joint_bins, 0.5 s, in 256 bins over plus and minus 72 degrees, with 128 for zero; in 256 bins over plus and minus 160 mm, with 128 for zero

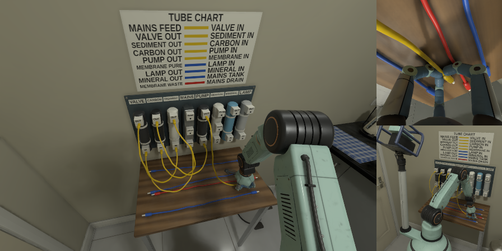R joints 15 41 107 -17 19 61, 455 -168 800, 6 -15 -99, 50 -85 16, 1, tips 0 -1 130, 12 10 131, -8 5 130. Torso joints 281. Base. Head -8 36. Camera 59 198 1547, 80 -11 -59, -14 -99 0

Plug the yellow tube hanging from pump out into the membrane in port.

128 125 129 129 130 127 0 128 127 130 129 129 130 126 129 130 128 128 128 128 128 128
